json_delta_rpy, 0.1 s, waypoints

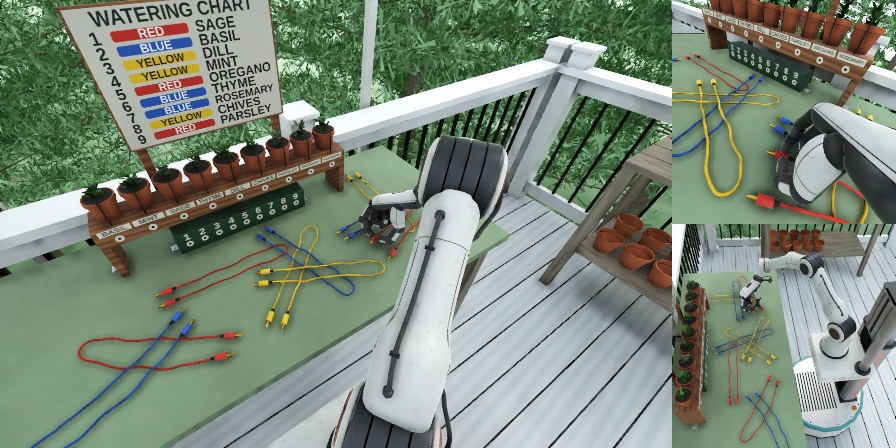R 503 -350 14, -11 38 -92, 96 29 0, 0, tips 24 52 154, 27 80 156, 9 63 92, -14 59 82, -31 59 74. Base. Head -33 44. Camera 10 110 721, 61 -39 -69, -54 -84 0

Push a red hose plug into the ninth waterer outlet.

{"arm": {"position": {"x": 19.2, "y": 11.4, "z": 50.0}, "rotation": {"roll": -6.8, "pitch": 1.8, "yaw": -19.8}, "thumb": {"thumb_x": 1.9, "thumb_y": 8.8, "thumb_z": -3.5}, "index": {"index_x": 1.1, "index_y": -8.6, "index_z": -4.2}, "middle": {"middle_x": 0.0, "middle_y": 1.0, "middle_z": -3.0}, "ring": {"ring_x": -0.4, "ring_y": 2.3, "ring_z": -2.9}, "little": {"little_x": 0.3, "little_y": 0.2, "little_z": -1.2}}, "base": {"forward": 0.1, "left": -0.8, "turn_left": 0.0}, "head": {"pan": 0.0, "tilt": 0.5}}
